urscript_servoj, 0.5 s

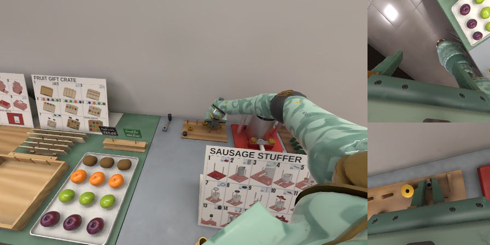R joints 72 48 -105 58 -131 47 57, 574 -500 25, 38 -28 -88, -60 -80 0, 15. L joints 137 96 -112 124 152 -140 84, 301 443 342, 1 0 -100, 0 -100 0, 110. Torso joints 404. Base. Camera 116 -41 625, 63 -36 -69, -49 -87 0
servoj([1.2569, 0.8443, -1.8310, 1.0150, -2.2817, 0.8155, 1.0000]) # right
rq_move(220) # right
servoj([2.3908, 1.6718, -1.9589, 2.1606, 2.6516, -2.4349, 1.4627]) # left
rq_move(0) # left
set_torso([0.404])
set_base([0.000, 0.000, 0.0000])

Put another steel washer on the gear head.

servoj([1.3217, 0.8972, -1.8414, 1.1152, -2.3104, 0.9050, 1.0090]) # right
rq_move(255) # right
servoj([2.3909, 1.6725, -1.9585, 2.1610, 2.6521, -2.4358, 1.4630]) # left
set_base([0.000, 0.000, 0.0002])
